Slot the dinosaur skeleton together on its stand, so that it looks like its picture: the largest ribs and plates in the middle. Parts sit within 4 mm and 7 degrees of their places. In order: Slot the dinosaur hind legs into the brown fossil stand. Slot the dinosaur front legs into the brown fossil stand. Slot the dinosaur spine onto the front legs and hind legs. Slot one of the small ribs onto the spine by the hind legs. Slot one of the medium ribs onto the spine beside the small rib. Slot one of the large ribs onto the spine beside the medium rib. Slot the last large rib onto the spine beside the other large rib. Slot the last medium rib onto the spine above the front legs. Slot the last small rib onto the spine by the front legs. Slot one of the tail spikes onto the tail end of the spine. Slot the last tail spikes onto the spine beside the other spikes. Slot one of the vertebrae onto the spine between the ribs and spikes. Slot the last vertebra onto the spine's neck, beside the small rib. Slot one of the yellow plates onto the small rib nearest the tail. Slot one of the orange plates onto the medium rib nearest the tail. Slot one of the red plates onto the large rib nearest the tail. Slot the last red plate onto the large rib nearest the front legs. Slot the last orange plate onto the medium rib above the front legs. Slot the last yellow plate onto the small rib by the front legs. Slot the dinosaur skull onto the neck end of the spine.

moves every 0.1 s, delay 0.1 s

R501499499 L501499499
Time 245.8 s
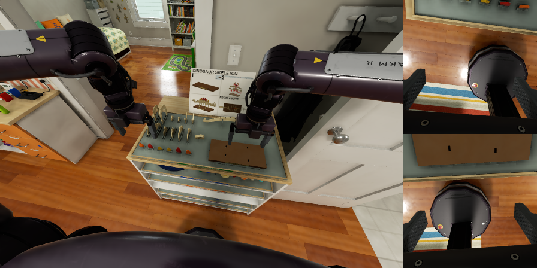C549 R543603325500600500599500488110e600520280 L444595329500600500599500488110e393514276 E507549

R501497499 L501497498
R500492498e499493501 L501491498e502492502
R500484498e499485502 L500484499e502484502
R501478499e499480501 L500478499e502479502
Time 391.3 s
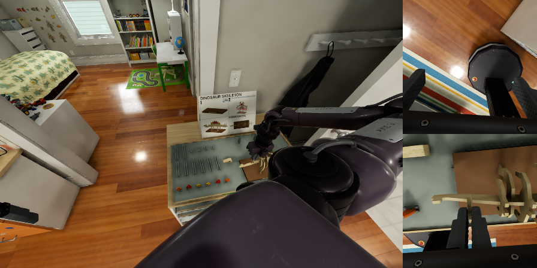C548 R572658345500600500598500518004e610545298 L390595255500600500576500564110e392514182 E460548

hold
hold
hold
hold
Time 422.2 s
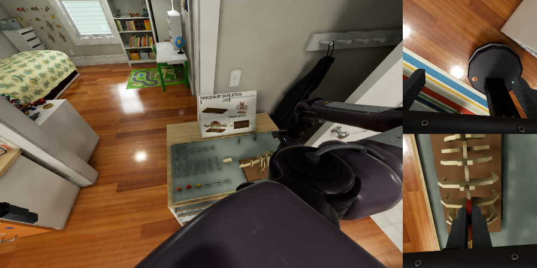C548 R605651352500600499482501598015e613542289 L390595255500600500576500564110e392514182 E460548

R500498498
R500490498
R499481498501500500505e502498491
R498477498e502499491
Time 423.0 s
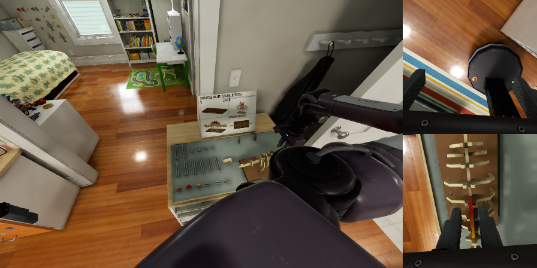C548 R599642350500600500482500598020e614541284 L390595255500600500576500564110e392514182 E460548

R451508486e499507508
R448510484e498508512
R449510484e496508518
R450510484e494509523
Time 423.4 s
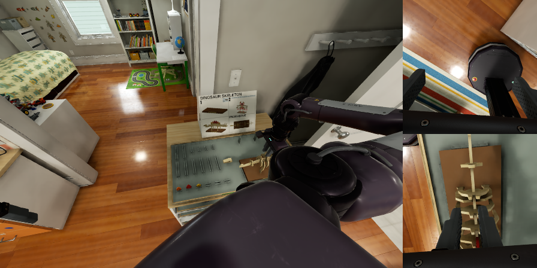C548 R581645345500600500482500598020e614543287 L390595255500600500576500564110e392514182 E460548

R449510485e492510527
R449510485
R449510484
R449510484
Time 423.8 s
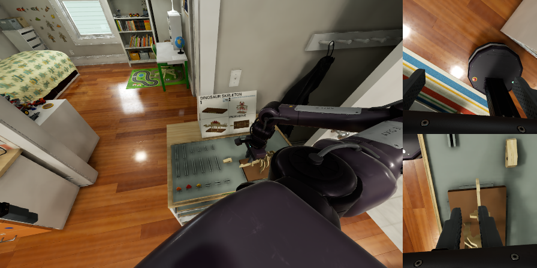C548 R556650338500600500482500598020e609548302 L390595255500600500576500564110e392514182 E460548

R449510485
R449510485
R449510485
R449510484
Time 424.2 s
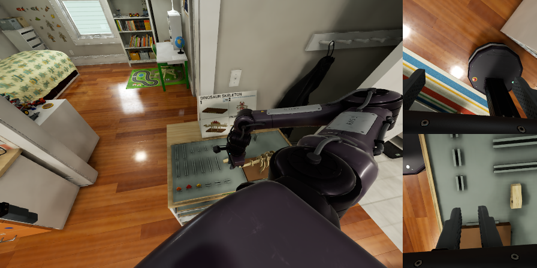C548 R533655331500600500482500598020e596555321 L390595255500600500576500564110e393514181 E460548

R449510484e453517539
R449510485
R449510486
R450510485
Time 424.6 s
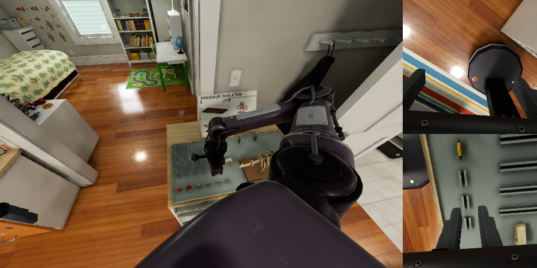C548 R510660325500600500482500598020e574563336 L390595255500600500576500564110e393514181 E460548

R451511485
R455515486
R461519488
R475520492e469512502
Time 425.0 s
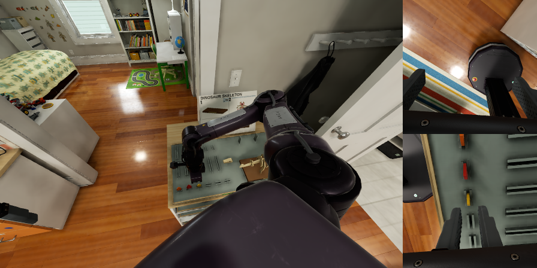C548 R492665319500600500482500598020e557569340 L390595255500600500576500564110e393514181 E460548

R490518496
R498510499
hold
R502500500
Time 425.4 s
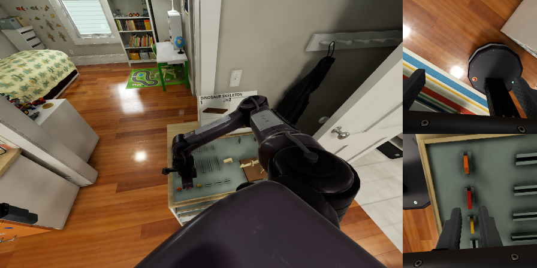C548 R485673317500600500482500598020e548573340 L390595255500600500576500564110e393514181 E460548

hold
hold
hold
hold
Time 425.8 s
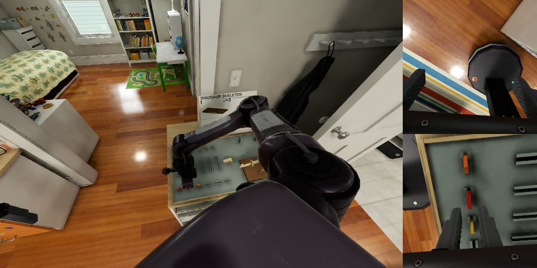C548 R485673317500600500482500598020e548573340 L390595255500600500576500564110e393514181 E460548

R502499500
hold
hold
hold
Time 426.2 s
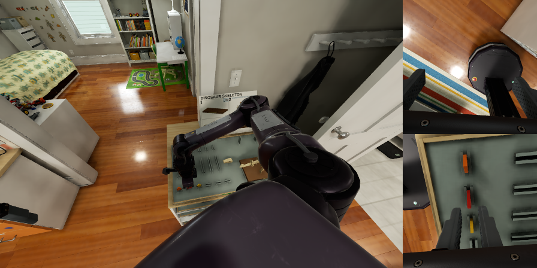C548 R485673318500600500482500598020e549573340 L390595255500600500576500564110e393514181 E460548

R501507499
R501514498
R501517498
R500516500
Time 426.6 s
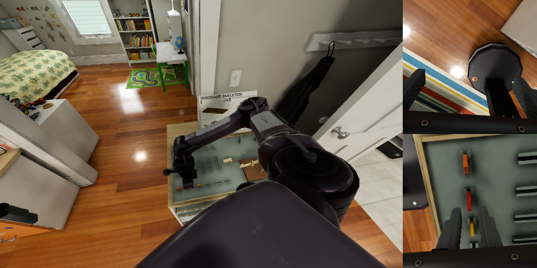C548 R485676317500600500482500598020e548575340 L390595255500600500576500564110e393514181 E460548

R501515499
R501513499
R501508499
R501502500
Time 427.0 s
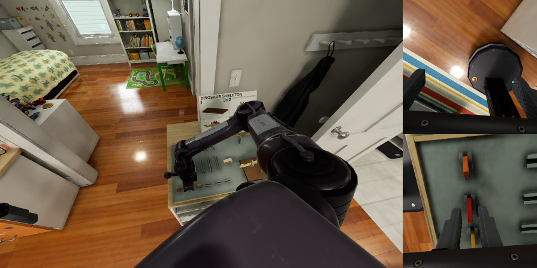C548 R485683317500600500482500598020e547578339 L390595255500600500576500564110e393514181 E460548

hold
R501499500500501501480
hold
R501499499500500500500
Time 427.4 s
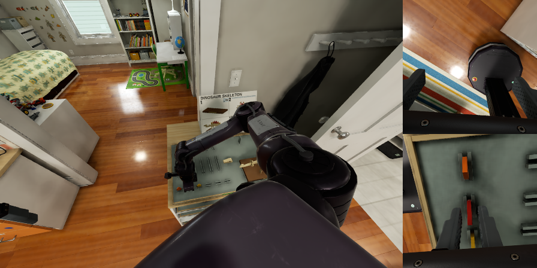C548 R485683317500600500482500598020e548578339 L390595255500600500576500564110e393514181 E460548

R500499499
hold
hold
hold
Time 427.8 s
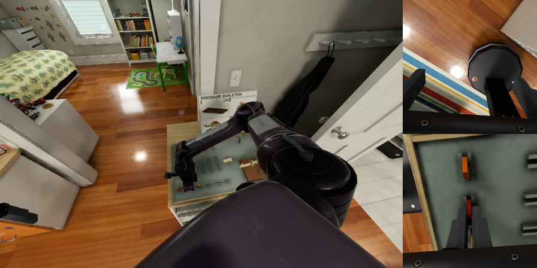C548 R485683317500600500482500598004e547578339 L390595255500600500576500564110e393514181 E460548

hold
R501498500
R501491500
R503481500
R511472502
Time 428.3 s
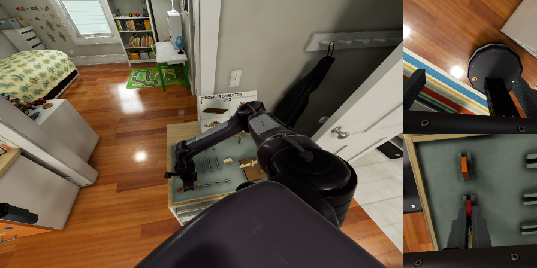C548 R485681317500600500482500598004e549576339 L390595255500600500576500564110e393514181 E460548

R522468505e523480503
R533470508e536478500
R542475510e545480494
R547480512e549481488
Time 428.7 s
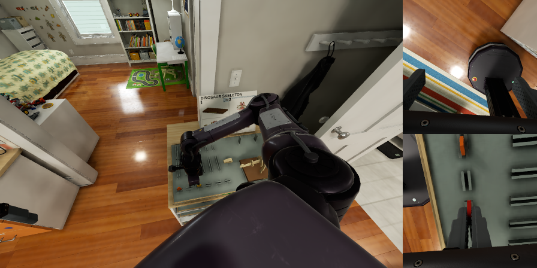C548 R494669320499600500482500598004e559570340 L390595255500600500576500564110e393514181 E460548

R548483513e550481483
R548484513e548481478
R548485513
R548485512
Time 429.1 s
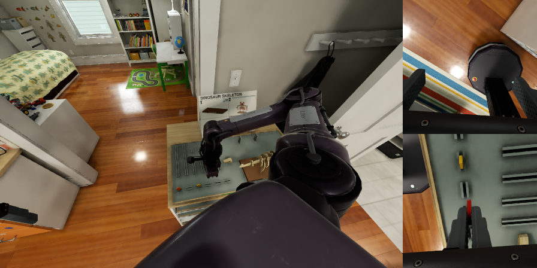C548 R514661326499600500482500598004e581561332 L390595255500600500576500564110e393514181 E460548

R548484512
R547484513
R547485513
R548485513
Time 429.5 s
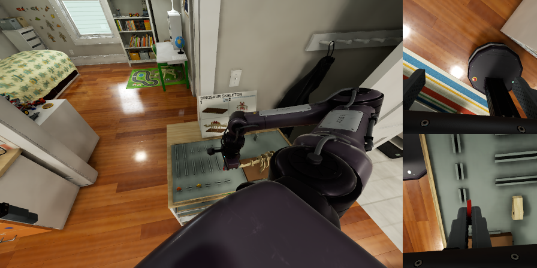C548 R537653333499600500482500598004e603551312 L390595255500600500576500564110e393514181 E460548

R548484512e523490461
R547484512e518492464
R548485512e513491468
R548485512e510492471
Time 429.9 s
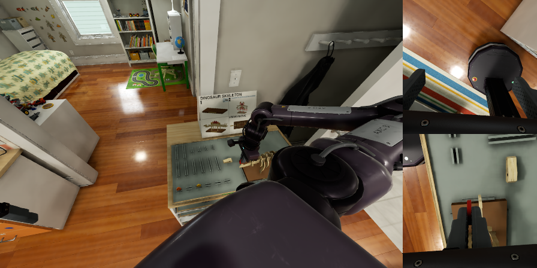C548 R558647339499600500482500598004e612547295 L390595255500600500576500564110e392514182 E460548

R548484512e507494475
R547484513
R547485512e501485487
R546485512e499482492
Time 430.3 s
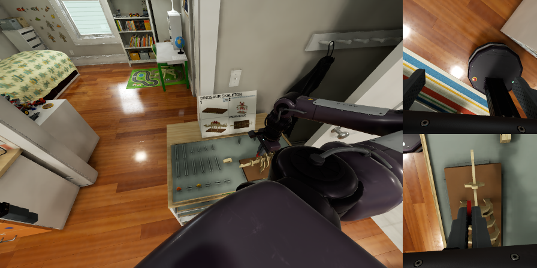C548 R579640345499600500482500598004e614542285 L390595255500600500576500564110e392514182 E460548

R543486511e498481495
R534494509e497487502
R524503506e498496505
R512512502
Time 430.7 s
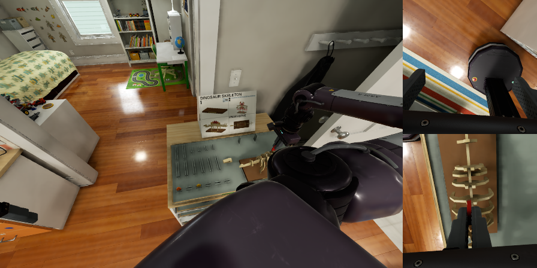C548 R596636350499600500482500598004e613536285 L390595255500600500576500564110e392514182 E460548

R504519499
R500520498
R500516499
R500509499
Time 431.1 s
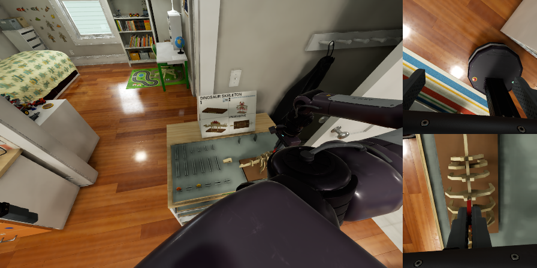C548 R598644350500600500482500598004e613538288 L390595255500600500576500564110e392514182 E460548

hold
hold
hold
hold
R499499498
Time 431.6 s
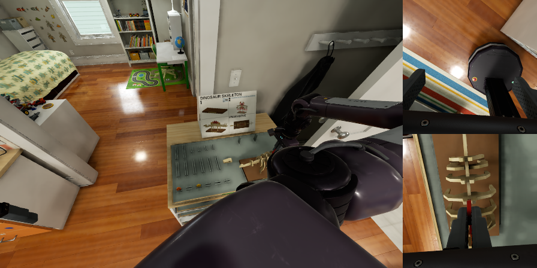C548 R598646350500600500482500598004e613538288 L390595255500600500576500564110e392514182 E460548

hold
R499499498
hold
hold
hold
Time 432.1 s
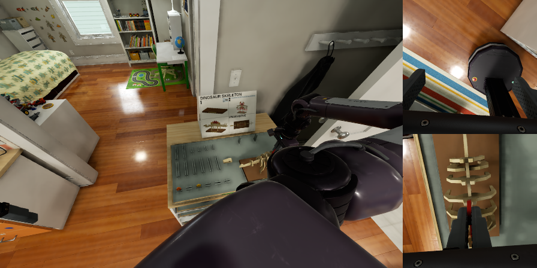C548 R598646350500600500482500598004e613538288 L390595255500600500576500564110e392514182 E460548

hold
R499501499
R499502499
R500502498
R500503498
R500504498500499500500
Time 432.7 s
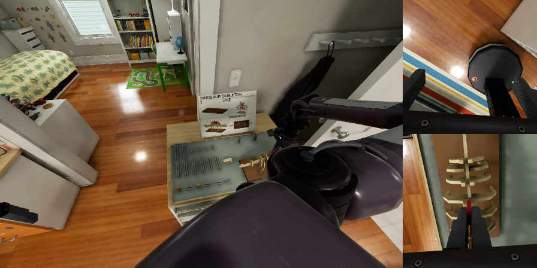C548 R598647350500600500482500598004e613538288 L390595255500600500576500564110e392514182 E460548

R500504499
R500505499
R500506499
R500506498
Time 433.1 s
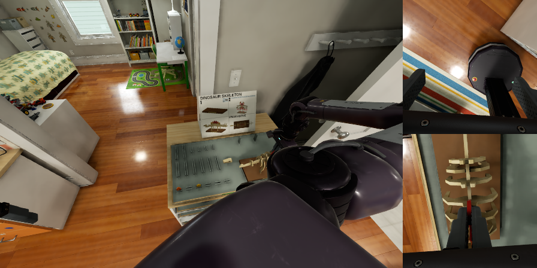C548 R598650350500600500481500598004e613539290 L390595255500600500576500564110e392514182 E460548

R500503499
R500501499
hold
hold
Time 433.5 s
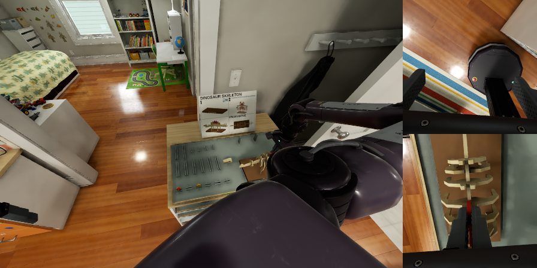C548 R598651350500600500481500598004e612539290 L390595255500600500576500564110e392514182 E460548

hold
R500499499500500500511
hold
hold
hold
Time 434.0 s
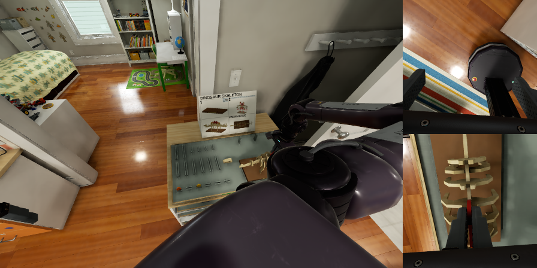C548 R598651350500600500481500598015e612539290 L390595255500600500576500564110e392514182 E460548

hold
hold
R500494498
R500486498
R499479498500500500505
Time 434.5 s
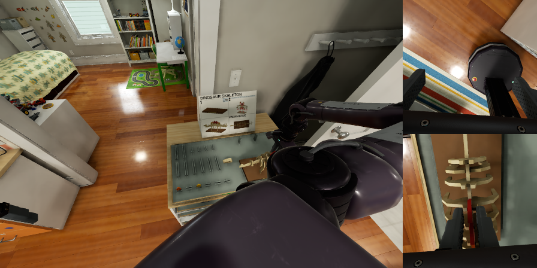C548 R598650350500600500481500598015e612539290 L390595255500600500576500564110e392514182 E460548

R497477498e502498491
R489482496
R478490493
R466499490
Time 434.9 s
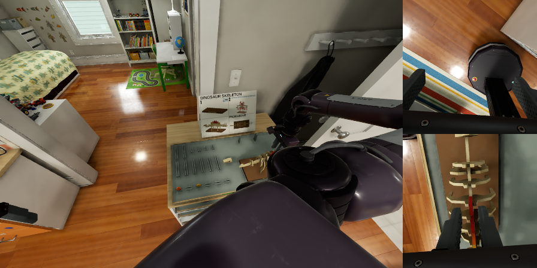C548 R593641349500600500481500598020e613537286 L390594255500600500576500564110e392514182 E460548

R457506487
R451510486
R450510485e497511518
R450510484e495513522
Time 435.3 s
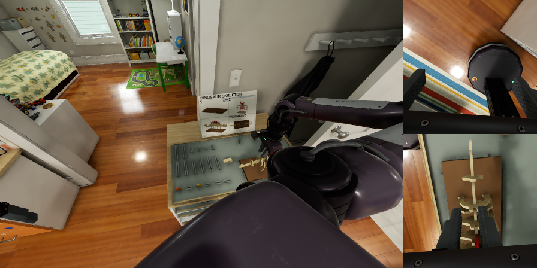C548 R575645344500600500481500598020e613539290 L390595255500600500576500564110e392514182 E460548

R451510485e491513528
R451510485e489515530
R450510485e485515534
R450510485
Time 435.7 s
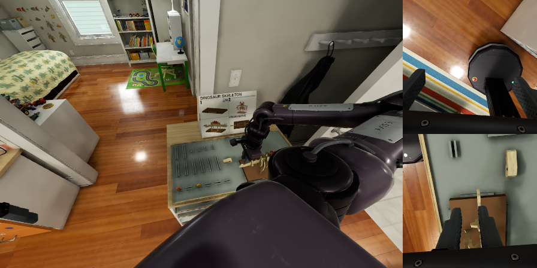C548 R551650337500600500481500598020e608546305 L390595255500600500576500564110e393514182 E460548

R450510485
R451510485
R451510485
R451510485
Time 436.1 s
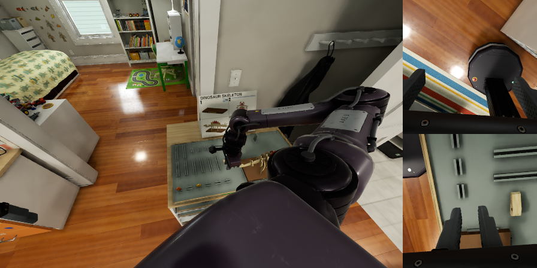C548 R529655331500600499481500598020e595555321 L390595255500600500576500564110e393514181 E460548

R451510486
R451510486e451523531
R450510485e448519528
R451510486501500500500
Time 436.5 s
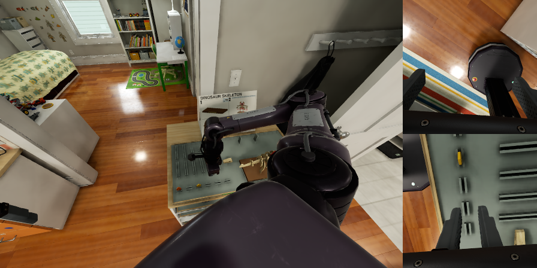C548 R507660325500600500481500598020e575565335 L390595255500600500576500564110e393514181 E460548

R451510485
R451510485
R451510485e442509509
R454513486e445506505
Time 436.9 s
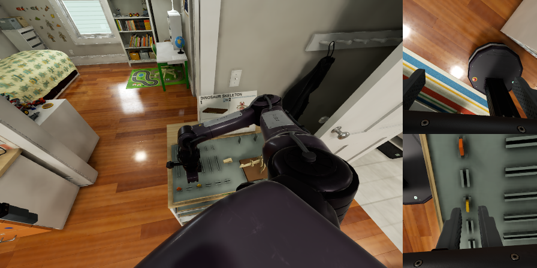C548 R488664319500600500482500598020e557571340 L390595255500600500576500564110e393514181 E460548

R458517489e452511499
R470520491
R486519495
R496514498
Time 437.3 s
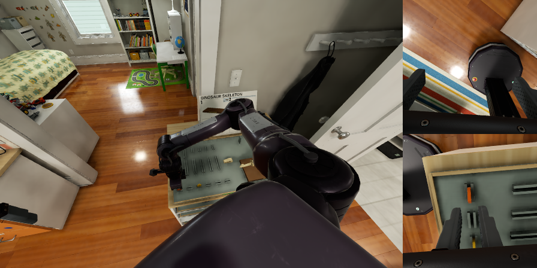C548 R472672315500600500482500598020e537575340 L390595255500600500576500564110e394514181 E460548

R501506499
hold
hold
R501500500
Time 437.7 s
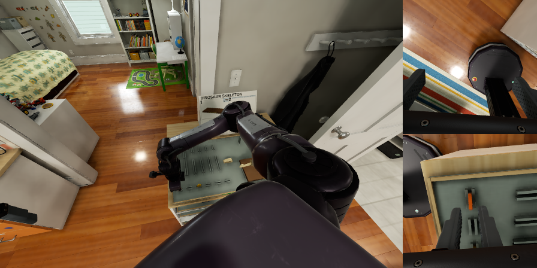C548 R471675314500600500481500598020e535578339 L390595255500600500576500564110e393514181 E460548

R501503500
R502509501
R502513500
R502514500500501501500
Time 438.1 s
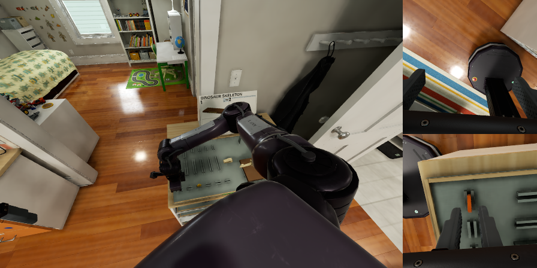C548 R472678315500600500481500598020e535579338 L390595255500600500576500564110e393514181 E460548

R501513500
R502512500500500500500
R501509500
hold
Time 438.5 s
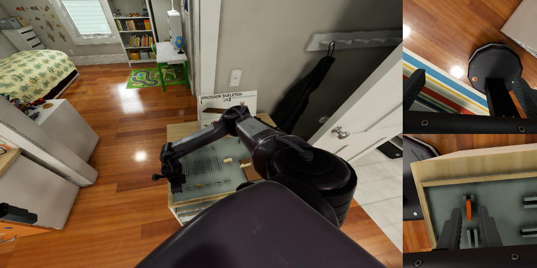C548 R472683315500600500482500598020e535581337 L390595255500600500576500564110e393514181 E460548

R501500499
R501499499500500500480
hold
hold
hold
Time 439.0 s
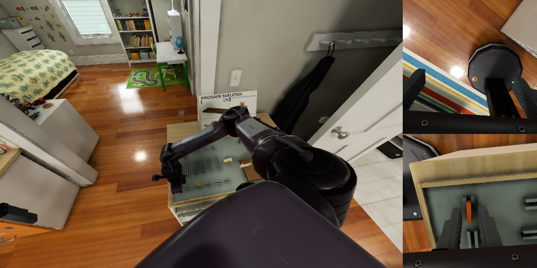C548 R472684315500600500482500598014e535582337 L390595255500600500576500564110e393514181 E460548

hold
hold
R501498500
R502490500
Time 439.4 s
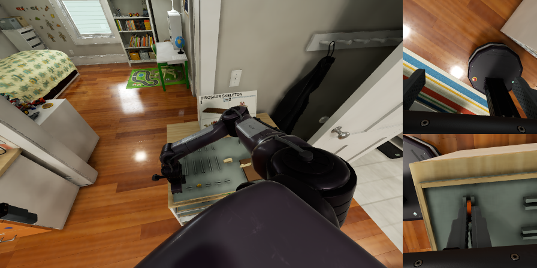C548 R472684315500600500482500598004e535582337 L390595255500600500576500564110e393514181 E460548

R504481500
R515475503
R528473507e528481508
R541476511e540479506
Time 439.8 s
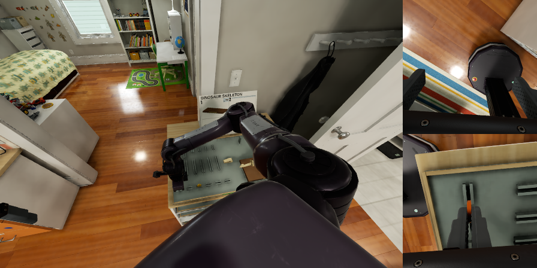C548 R476675316500600500482500598004e539578339 L390595255500600500576500564110e394514181 E460548

R548480513
R550482513
R550483513
R550484513
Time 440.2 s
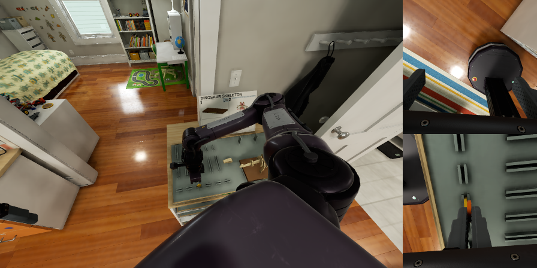C548 R499666323500600500482500598004e565568338 L390595255500600500576500564110e393514181 E460548

R549484512
R549483512
R550483513
R550483513
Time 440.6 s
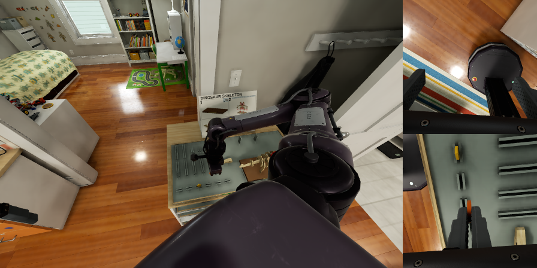C548 R518659328500600500482500598004e583561331 L390595255500600500576500564110e393514181 E460548

R549483513
R549484512
R549484513e531484461
R549483513e526488460
